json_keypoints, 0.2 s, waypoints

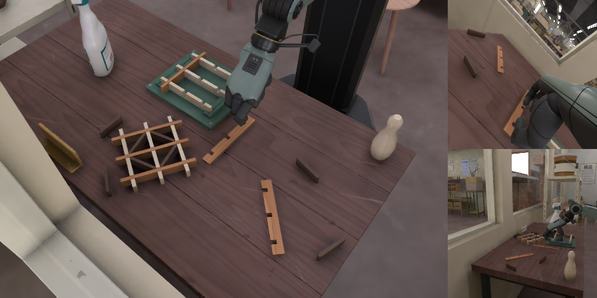R 587 0 60, 1 -10 -100, 100 0 1, 19, tips 22 30 129, 23 83 131, 8 53 90, -13 48 79. Base. Camera 1151 296 777, -50 -33 -80, -52 85 -2
{"arm": {"points": [585.5, 11.7, 179.3, 567.2, -0.2, 59.7, 606.1, -0.1, 60.1], "thumb": [22.2, 29.8, 128.7], "index": [22.7, 82.9, 130.9], "middle": [8.2, 52.7, 89.5], "ring": [-13.4, 48.3, 79.2]}, "base": [0.0, 0.0, 0.000]}

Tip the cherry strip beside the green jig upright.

{"arm": {"points": [586.1, 16.5, 179.8, 570.2, -2.4, 60.8, 608.6, 3.8, 61.0], "thumb": [22.2, 29.5, 128.7], "index": [22.8, 82.2, 130.9], "middle": [8.2, 52.7, 88.9], "ring": [-13.4, 48.8, 78.7]}, "base": [-0.1, 0.0, 0.000]}
